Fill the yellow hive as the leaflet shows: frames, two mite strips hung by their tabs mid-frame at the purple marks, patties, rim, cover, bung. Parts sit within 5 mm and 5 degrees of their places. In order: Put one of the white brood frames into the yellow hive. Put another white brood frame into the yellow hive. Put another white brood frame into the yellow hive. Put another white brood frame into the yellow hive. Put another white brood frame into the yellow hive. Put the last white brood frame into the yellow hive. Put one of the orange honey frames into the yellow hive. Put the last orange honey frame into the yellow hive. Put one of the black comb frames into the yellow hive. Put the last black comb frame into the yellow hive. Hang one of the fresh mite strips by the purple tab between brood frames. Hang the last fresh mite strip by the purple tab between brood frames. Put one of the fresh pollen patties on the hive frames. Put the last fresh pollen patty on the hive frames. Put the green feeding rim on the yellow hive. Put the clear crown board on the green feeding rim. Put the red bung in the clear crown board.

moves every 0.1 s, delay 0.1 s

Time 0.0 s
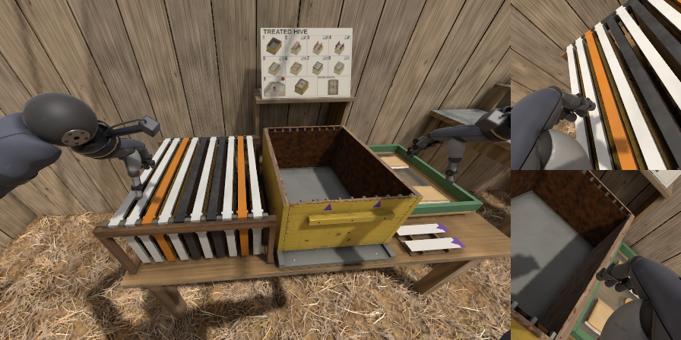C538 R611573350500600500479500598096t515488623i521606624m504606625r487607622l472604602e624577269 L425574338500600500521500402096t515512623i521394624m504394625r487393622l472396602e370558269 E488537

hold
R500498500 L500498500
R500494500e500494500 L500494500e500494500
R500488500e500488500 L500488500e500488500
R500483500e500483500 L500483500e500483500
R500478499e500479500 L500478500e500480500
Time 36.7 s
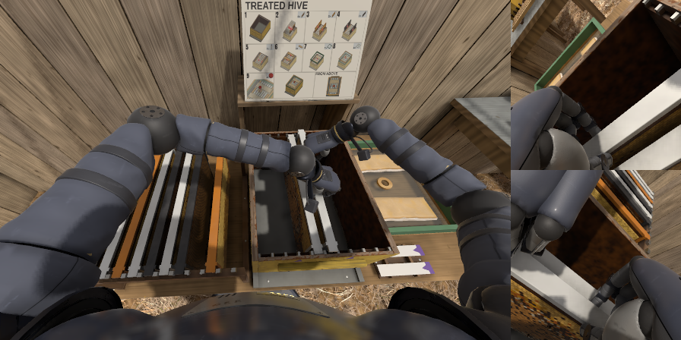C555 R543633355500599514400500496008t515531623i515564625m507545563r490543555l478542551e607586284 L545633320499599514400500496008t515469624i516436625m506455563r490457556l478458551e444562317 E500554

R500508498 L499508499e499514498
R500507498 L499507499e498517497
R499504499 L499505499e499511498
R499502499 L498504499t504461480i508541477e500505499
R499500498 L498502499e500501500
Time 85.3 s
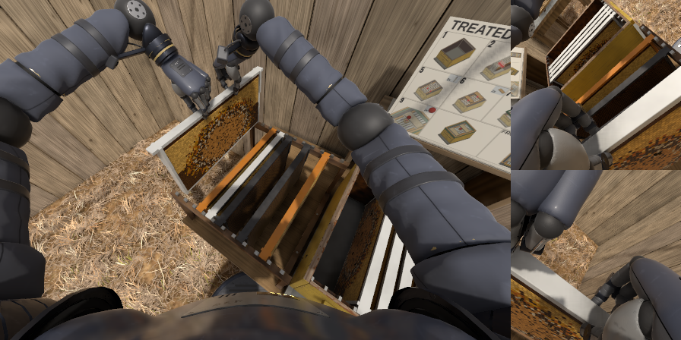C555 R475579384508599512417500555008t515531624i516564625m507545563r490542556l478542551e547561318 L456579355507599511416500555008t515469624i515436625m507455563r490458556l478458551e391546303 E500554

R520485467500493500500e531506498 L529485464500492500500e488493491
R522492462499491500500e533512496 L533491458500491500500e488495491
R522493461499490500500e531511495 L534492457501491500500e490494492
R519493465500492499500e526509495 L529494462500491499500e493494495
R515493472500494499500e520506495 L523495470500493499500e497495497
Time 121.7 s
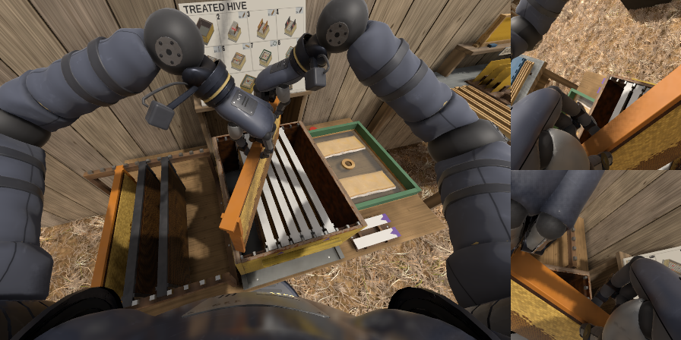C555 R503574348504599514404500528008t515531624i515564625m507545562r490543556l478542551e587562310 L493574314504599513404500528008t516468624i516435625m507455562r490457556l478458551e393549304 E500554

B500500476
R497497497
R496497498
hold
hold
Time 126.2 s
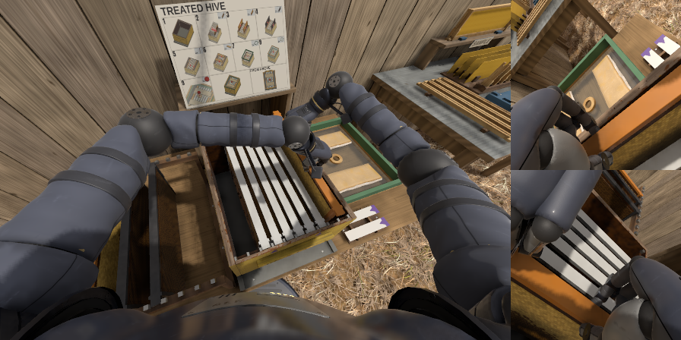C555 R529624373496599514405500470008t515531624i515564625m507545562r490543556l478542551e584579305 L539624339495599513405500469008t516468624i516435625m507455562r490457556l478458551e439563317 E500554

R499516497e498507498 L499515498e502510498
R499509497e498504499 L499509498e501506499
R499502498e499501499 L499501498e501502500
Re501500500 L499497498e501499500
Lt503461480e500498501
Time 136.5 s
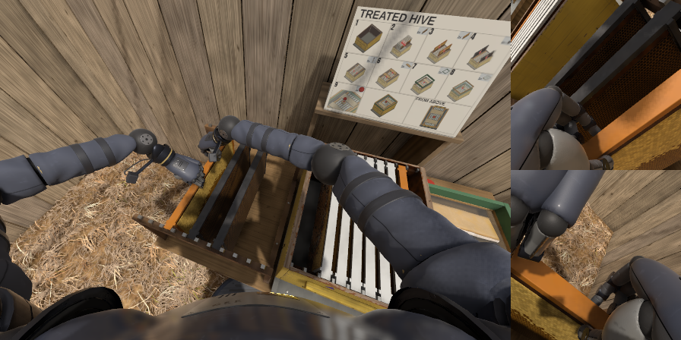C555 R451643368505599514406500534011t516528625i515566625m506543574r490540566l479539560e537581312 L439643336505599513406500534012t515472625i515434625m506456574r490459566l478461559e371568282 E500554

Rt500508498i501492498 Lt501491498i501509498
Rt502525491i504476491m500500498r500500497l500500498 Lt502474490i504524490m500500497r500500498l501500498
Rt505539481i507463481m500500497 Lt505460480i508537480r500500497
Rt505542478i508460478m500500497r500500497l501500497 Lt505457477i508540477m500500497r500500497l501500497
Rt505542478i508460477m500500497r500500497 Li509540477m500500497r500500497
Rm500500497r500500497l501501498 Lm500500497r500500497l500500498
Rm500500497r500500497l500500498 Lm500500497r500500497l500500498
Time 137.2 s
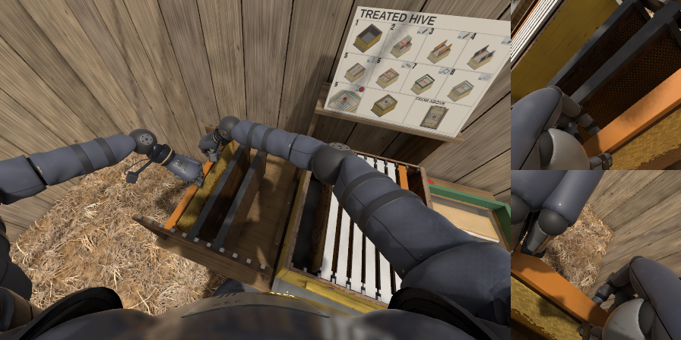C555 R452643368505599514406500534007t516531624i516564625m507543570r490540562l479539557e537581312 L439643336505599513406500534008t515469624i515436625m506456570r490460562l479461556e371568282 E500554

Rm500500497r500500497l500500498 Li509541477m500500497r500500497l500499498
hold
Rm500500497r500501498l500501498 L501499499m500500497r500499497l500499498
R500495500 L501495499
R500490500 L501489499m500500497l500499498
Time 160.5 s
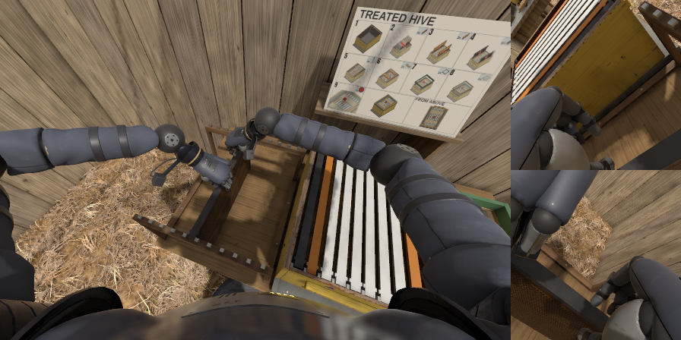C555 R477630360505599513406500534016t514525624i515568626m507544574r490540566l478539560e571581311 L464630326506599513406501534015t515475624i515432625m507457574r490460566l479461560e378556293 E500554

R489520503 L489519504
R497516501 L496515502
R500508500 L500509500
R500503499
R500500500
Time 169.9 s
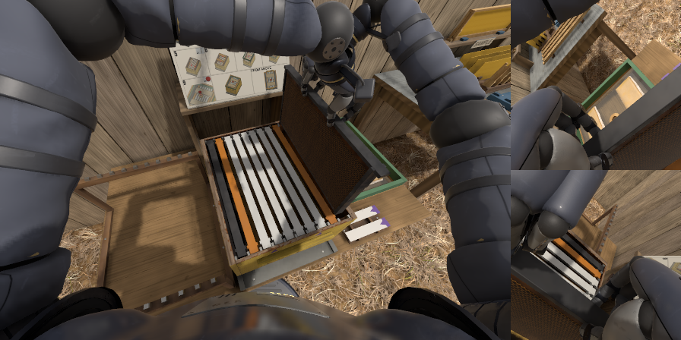C555 R535575375495599514405500469008t515531624i515564626m507545563r490542556l478542551e586554311 L546575341496599513405500470008t516469624i516436625m507455563r490457556l478458551e447514310 E500554

R503498499 L504498502500499499500
hold
R500499499
hold
hold
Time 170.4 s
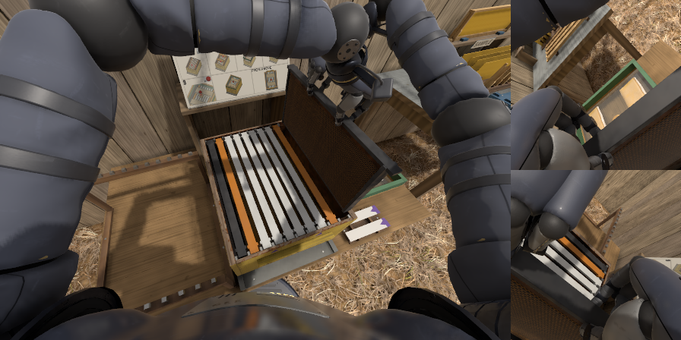C555 R538575375495599514406500467008t515531624i515564626m507545563r490542556l478542551e586553311 L550575342496599513406501467008t516469624i516436625m507455563r490457556l478458551e451517310 E500554

R500502500 L498503501
R500507502500501499500 L497508502501501501500e498509504
R499516502 L497516502e497518508
R499524500 L498523502e498524510
R500532499 L499531501e496529510
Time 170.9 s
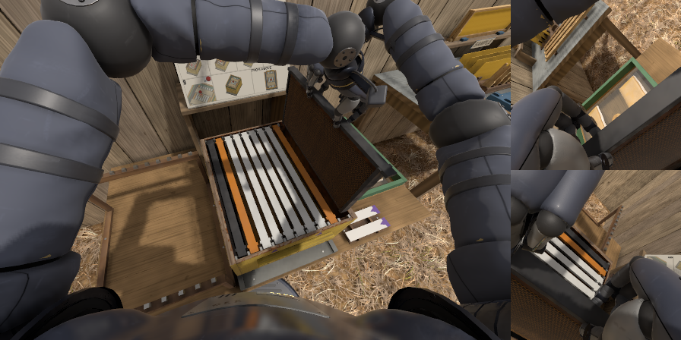C555 R538579376496599514405501467008t515531624i515564626m507545563r490542556l478542551e586555311 L549579343496599514405500468008t516469624i516436625m507455563r490457556l478458551e451521312 E500554

R500537499 L499536500e497536511
R500543499 L499543499500500500500e497546511
R500548499 L499548500e498554509
R500551500 L499551500e498557506
R500551500 L499550500e499558501
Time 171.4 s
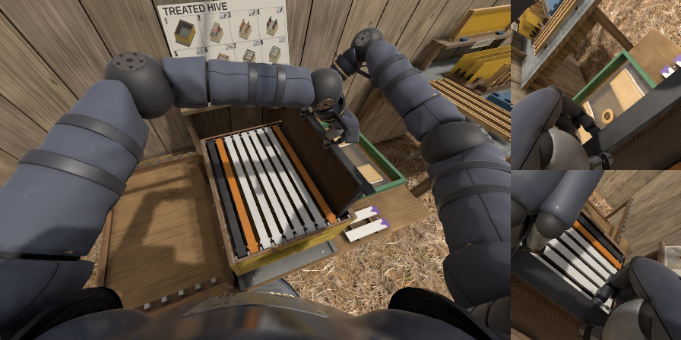C555 R538600376496599514405501467008t515531624i515564625m507545563r490542556l478542551e587566309 L549600343496599513405500468008t516469624i516436625m507455563r490457556l478458551e450543317 E500554

R499550499 L499549499e499558496
R499547498 L499546499e501546494
R500540499 L499538499e501538492
R500532499 L500531499e502529493
R500521499 L500520499e501517495
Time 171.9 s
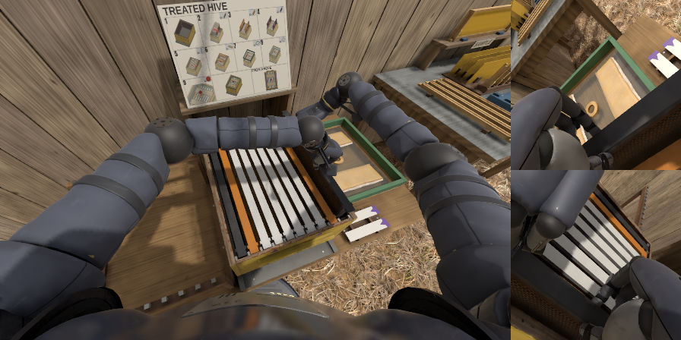C555 R538625376496599514405500468008t515531624i515564625m507545563r490542556l478542551e585576307 L549626343496599513405500468008t516469624i516436625m507455563r490457556l478458551e450570315 E500554

R499513499 L500512499
R499506498 L500504499
hold
hold
R500501499 L500501499
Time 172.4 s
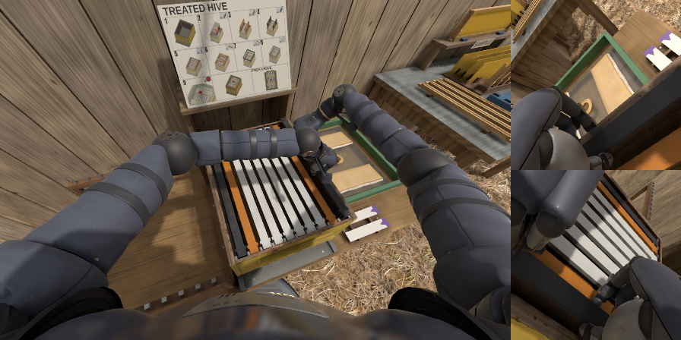C555 R538632376496599514405501468008t515531624i515564625m507545563r490542556l478542551e584579306 L549632343496599514405500468008t516469624i516436625m507455563r490457556l478458551e450575314 E500554

R500503499 L500503499
R500504499 L500504498
R500503498 L500504498
R500502498
R500500499
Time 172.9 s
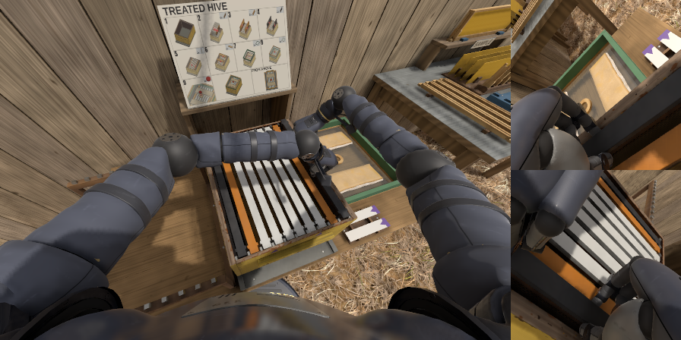C555 R538634376496599514405501468008t515531624i515564625m507545563r490542556l478542551e584580306 L549634343496599514405500468008t515469624i516436625m507455563r490457556l478458551e450576313 E500554

hold
hold
R500501500t502522492i504475491 L500499500t502478492i504524491
Rt499500500i500499500 Lt501500500i500501500
Rt500499500i500501500 Lt500501500i500498500
R500501500500500501500t500497500i500502500 Lt499502500i499497500
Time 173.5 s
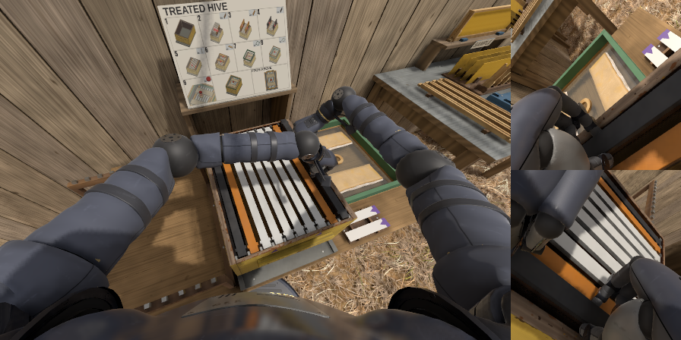C555 R538634376496599514405501468009t515530624i515565626m507545563r490542556l478542551e584580306 L549635343496599514405500468010t516471624i516436626m507455563r490457556l478458551e450576314 E500554

Rt500496500i500502499 L500500500t500502500i500496500
Rt500494500m500500502r500499502l500499501 Lt500504500i500497500m500501503r500501502l500501501
Rt500494501m500499505r500497503l501497503
Rm499500506r500499506l501498505 Ll500500501
Rt501496501r500500504l500499503 Li499497500r500500501l501500501
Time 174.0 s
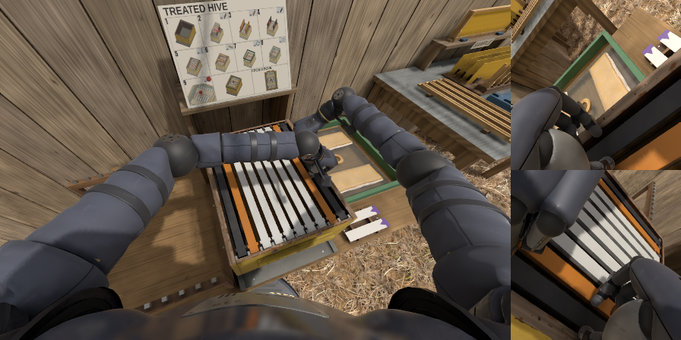C555 R538634376495599514405500468015t515527623i515568625m507544565r490540558l478540552e584580306 L549635343496599514405500468015t515475624i516433625m507456565r490458557l478459552e450576314 E500554

Rm499501504r500499503l500500502
Rm500500502r500500502l500501503 Li499497501
Rt501497501m500500502r500500502 Li500496501
Ri500499500m500500502r500500502l500500502
R501498500t501497501m500500502r500500502l500500501 L501498501
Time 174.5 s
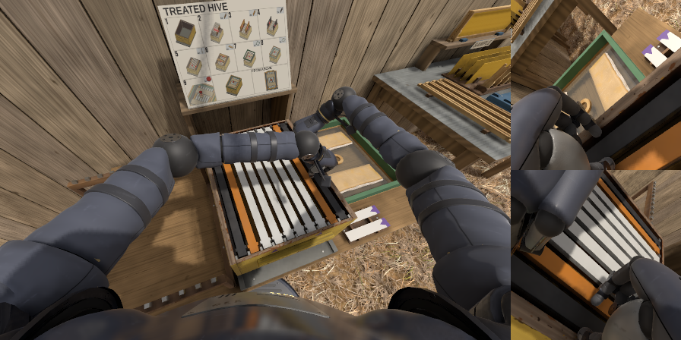C555 R538634376495599514405500468016t515525624i515569625m506544571r490540563l478540558e584580306 L549635343496599514405500468015t515475624i515433625m507456566r490458558l479459553e451576314 E500554

R501493500m500500502 L501493500
R501484499500501500500t500499500r500501501l501500501 L499484499500500501500t499496500i499503500m499500508r500501508l500502507
R501474496500502500500t500502500m500500501 L494477499499500502500
R504473490500505500500m500499501r500500501 L485477497498500505500t500496500i500506500
R508479482500509501500 L474484495497501509500t501497499i501505499r500500501
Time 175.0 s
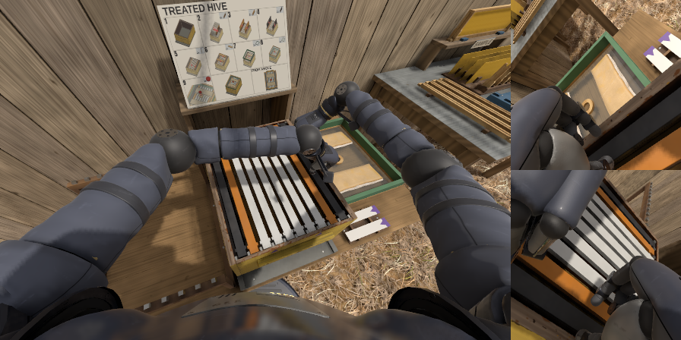C555 R538628375496599514405500469018t515523625i515569625m506544573r490540566l479540559e586578305 L548629342495599513405499468012t515472624i515433625m506457572r490460565l478461558e449573315 E500554

R512488474499514501500m500500501 L465492493496502512500t502484496i503517495m500500499r500500498l501499498e483483506
R514493469499516501500e541501468 L458497492494502515500t500498500i500504499m500500501r500501500l501500500e482483505
R514494468499517502500e540498465 L454500492494502517500t500490497i501510496m500500498r500500498l500500499e483486504
R514494467498517502500 L453501491494502517500t499507503i498491503m500500501r500500501l500500501e484487503
R514494467498517501500 L453502491494502517500t499507502
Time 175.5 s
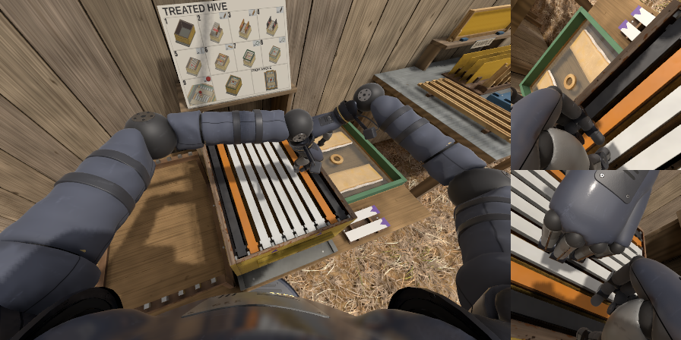C555 R545621362498599514400499493016t516525625i515569625m506544574r490540566l479540559e606578291 L528624339473596506407475471000t516463622i517445623m506457573r490460565l479461559e440565317 E500554

R514494467498517501500 L454501491493502517500
R514495467498517502500 L454502491493502517500
R514495467499517502500 L453501491494502517500
R513494469499516501500 L455501491494502516500
R512495472498514501500 L460502492494502515500
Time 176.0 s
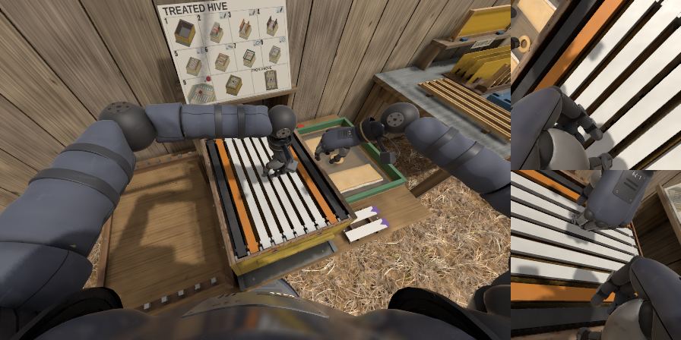C555 R553618344500599512403497525016t516525625i515569625m506544574r490540566l479540559e622573270 L502624334445584498418446479008t515470624i515438626m506456574r490460566l479461559e431560318 E500554

R510497478499511501500 L468502494496501512500e493493500
R506498486499508501500 L479501496497501508500
R503499492 L488501498
R501499497500502500500 L496501499499500502500
L499500500
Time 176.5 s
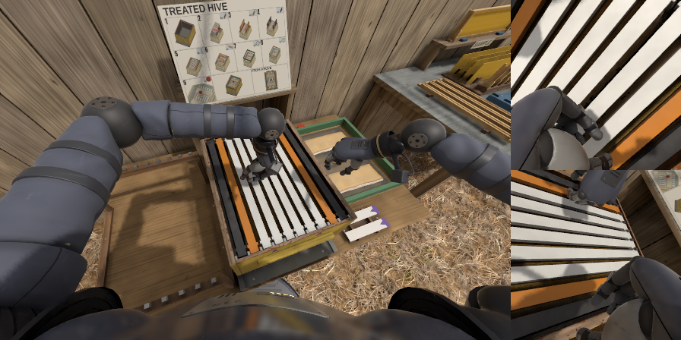C555 R557616334501599510410496543016t516525625i515569625m506544574r490540566l479540559e628566259 L487624331431572494429431485008t515470624i515438626m506456574r490460566l479461559e427558318 E500554

hold
L500500500
hold
R500500500
R501501500 L500501500
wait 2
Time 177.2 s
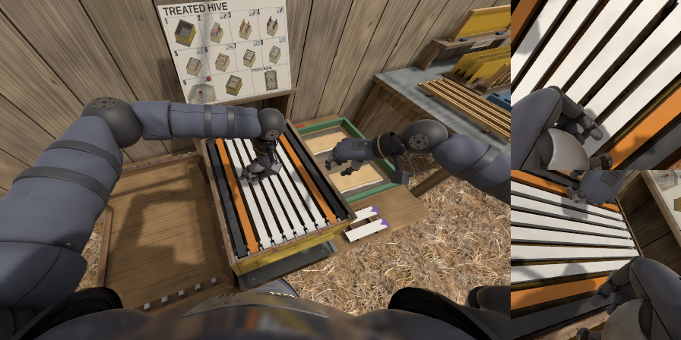C555 R557616333501599511410496543016t516525625i515569625m506544574r490540566l479540559e629566258 L487625330431572494430431485008t515470624i515438626m506456574r490460566l479461559e427558318 E500554

L500500500
hold
B500500499
B500500496
B500500489
B500500481
B500500474
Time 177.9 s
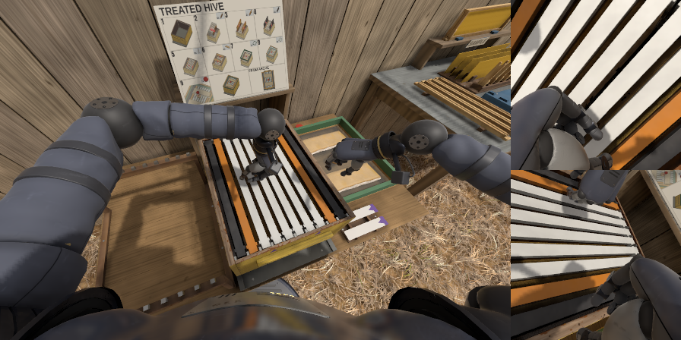C555 R557616333501599511410496543016t516525625i515569625m506544574r490540566l479540559e628566259 L487625331431572494430431485008t515470624i515438626m506456574r490460566l479461559e427558317 E500554

R501500500 L501500500 B500500467
R501500500 L501500500 B500500460
B500500453
R501500499 B500500447
B500500441
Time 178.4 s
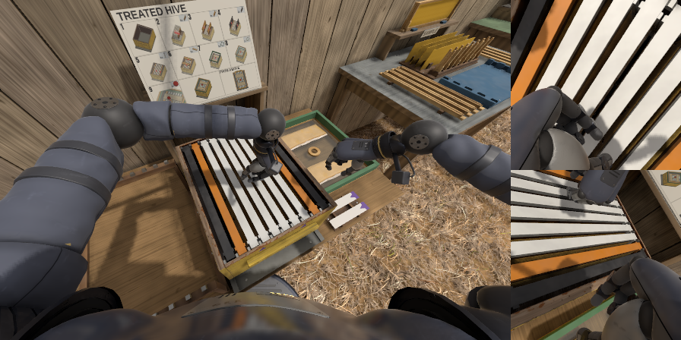C555 R558616333501599511410496543016t516525625i515569625m506544574r490540566l479540559e628566261 L487625331431572494430431485008t515470624i515438626m506456574r490460566l479461559e425558316 E500554

L501499500 B500500435
B500500431
B500500427
B500500423
R500499499 L500500499 B500500420
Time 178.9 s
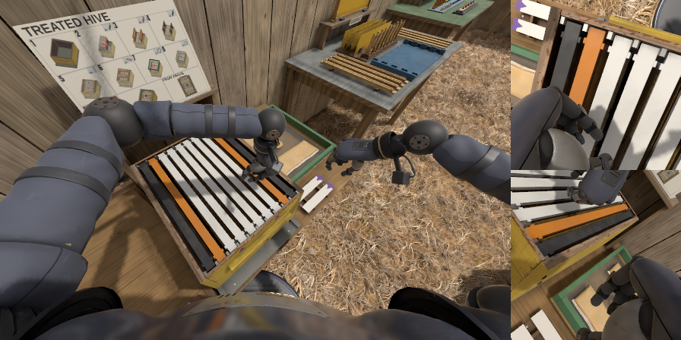C555 R558617333501599511410496543016t516525625i515569625m506544574r490540566l479540559e627566262 L488625331431572494430431485008t515470624i515438626m506456574r490460566l479461559e425558316 E500554

R501499499 B500500418
B500500417
L500500500 B500500415
B500500415
B500500415
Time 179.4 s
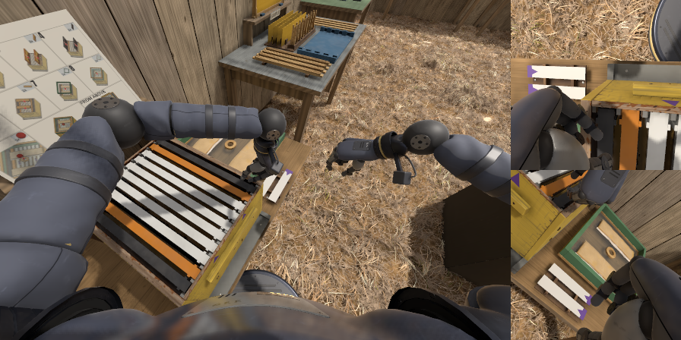C555 R558616333501599511410496543016t516525625i515569625m506544574r490540566l479540559e627566262 L488625331431572494430431485008t515470624i515438626m506456574r490460566l479461559e424558316 E500554

B500500417
B500500419
B500500422
B500500425
R499500500 B500500428
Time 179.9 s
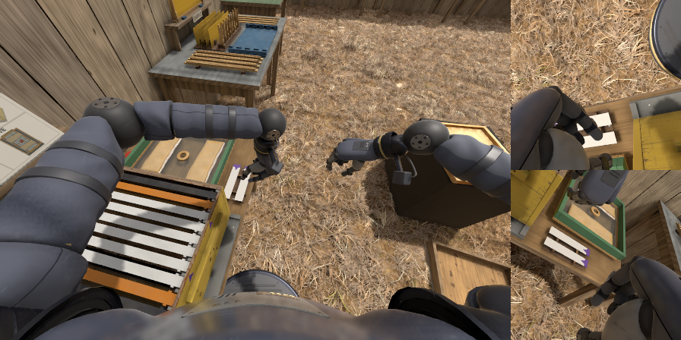C555 R558616333501599511410496543016t516525625i515569625m506544574r490540566l479540559e627566261 L488625331431572494430430485008t515470624i515438626m506456574r490460566l479461559e425558316 E500554

B500500433
B500500438
B500500444
L499500500 B500500450
B500500457
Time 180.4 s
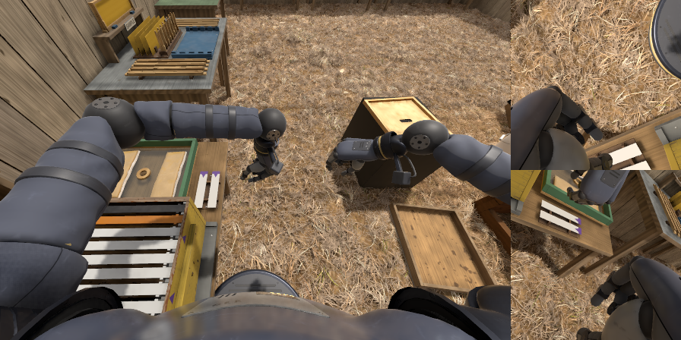C555 R558616333501599511410496543016t516525625i515569625m506544574r490540566l479540559e628566260 L488625331431572494430430485008t515470624i515438626m506456574r490460566l479461559e426558317 E500554

R499500500 B500500463
L499500500 B500500470
B500500478
R499499500 L498500500 B500500486
R498499501 B500500493
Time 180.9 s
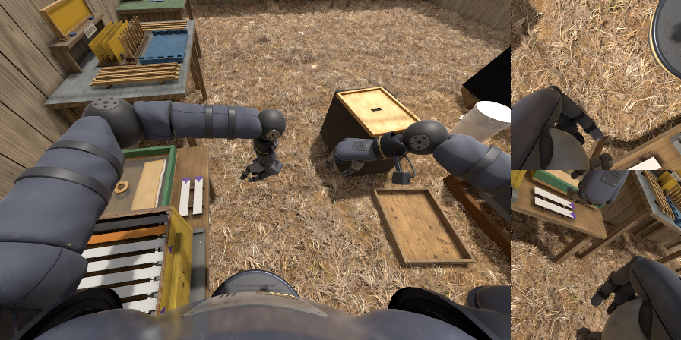C555 R558617333501599511410496543016t516525625i515569625m506544574r490540566l479540559e628566258 L487625331431572494430430485008t515470624i515438626m506456574r490460566l479461559e427558318 E500554

B503500498
B509500500
B517500501
B526500501
B534500501
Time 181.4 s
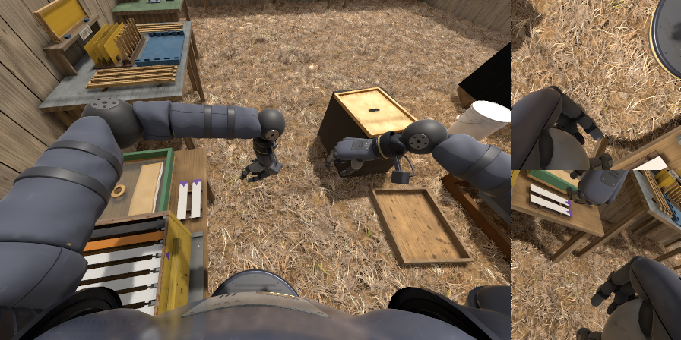C555 R557616334501599511410496543016t516525625i515569625m506544574r490540566l479540559e628566257 L487624331431572494430431485008t515470624i515438626m506456574r490460566l479461559e427558317 E500554

B541500500
R500501501 B548500500
L500500500 B554500500
B559500500
B564500500
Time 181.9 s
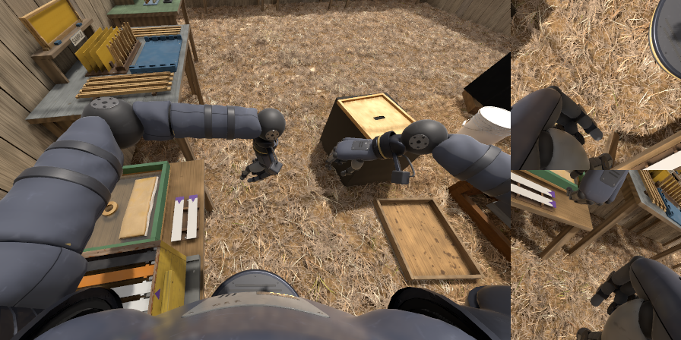C555 R557616334501599511410496543016t516525625i515569625m506544574r490540566l479540559e628566255 L487625331431572494430431485008t515470624i515438626m506456574r490460566l479461559e427558315 E500554

B568500501
B570500501
B571500501
B571500500
B571500500
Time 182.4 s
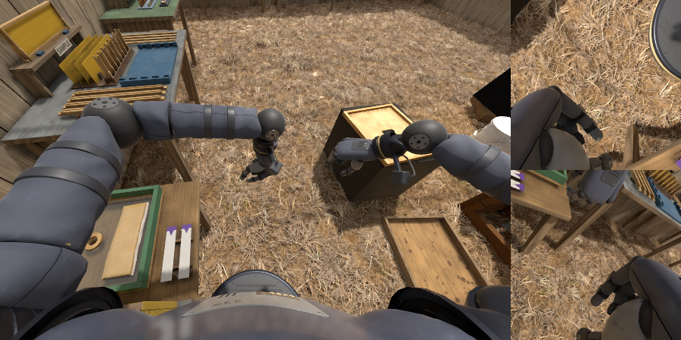C555 R557616334501599511410496543016t516525625i515569625m506544574r490540566l479540559e629566254 L487625331431572494430431485008t515470624i515438626m506456574r490460566l479461559e427558314 E500554

B569500500
B567500500
B563500500
B559500501
B553500501
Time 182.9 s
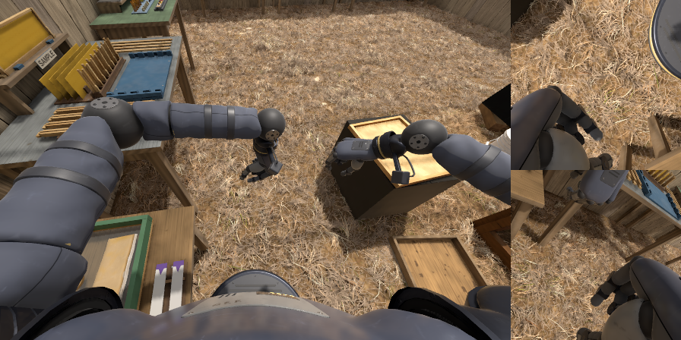C555 R557617333501599511410496543016t516525625i515569625m506544574r490540566l479540559e628566254 L487625330431572494430431485008t515470624i515438626m506456574r490460566l479461559e427558314 E500554

B547500500
B540500500
B532500500
B524500500
B516500500
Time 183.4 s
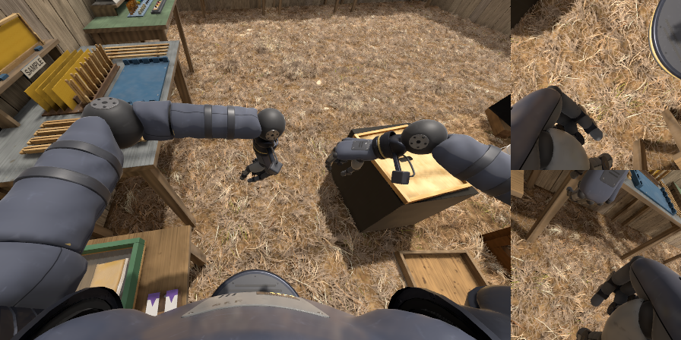C555 R557617333501599510410496543016t516525625i515569625m506544574r490540566l479540559e628566256 L487625330431572493430431485008t515470624i515438626m506456574r490460566l479461559e427558316 E500554

B508500500
B502500504
B500500512
B500500524
R498500501 L498500501 B500500535
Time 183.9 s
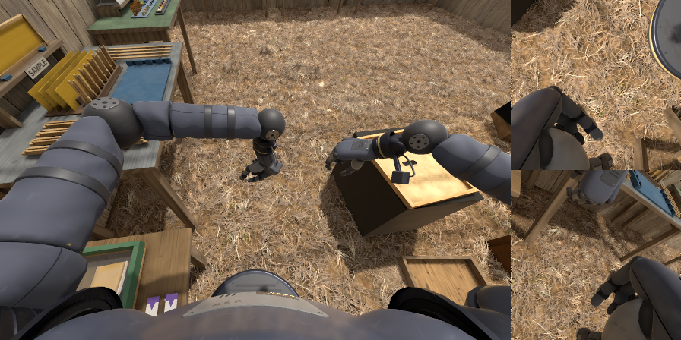C555 R557616334501599511410496543016t516525625i515569625m506544574r490540566l479540559e628566257 L487624331430572494430430485008t515470624i515438626m506456574r490460566l479461559e428558319 E500554

B500500546
B500500555
R499499500500499500500 L499500499 B500500563
B500500569
B500500574
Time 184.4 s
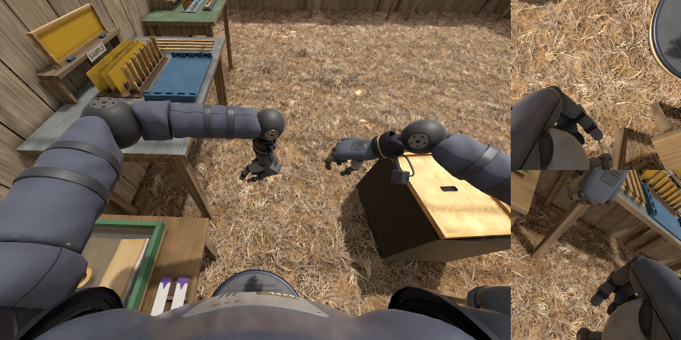C555 R557616334500599511410496543016t516525625i515569625m506544574r490540566l479540559e629566255 L487625331431572494430431485008t515470624i515438626m506456574r490460566l479461559e429558320 E500554

R499500500 L499500500 B500500578
B500500580
B500500580
B500500578
B500500575
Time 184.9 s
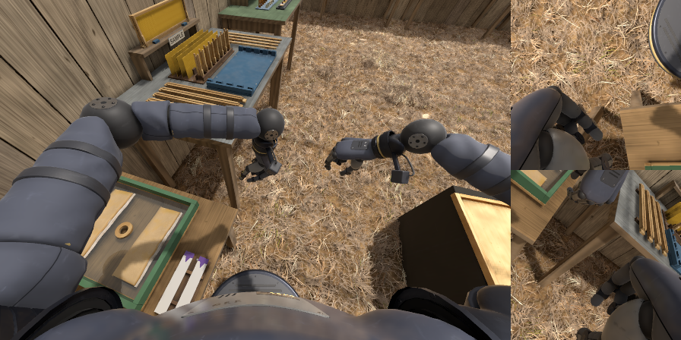C555 R557616334500599511410496543016t516525625i515569625m506544574r490540566l479540559e629567254 L487625331431572494430431485008t515470624i515438626m506456574r490460566l479461559e430558320 E500554

B500500570
B500500563
B500500555
B500500547
R501500499 B500500537
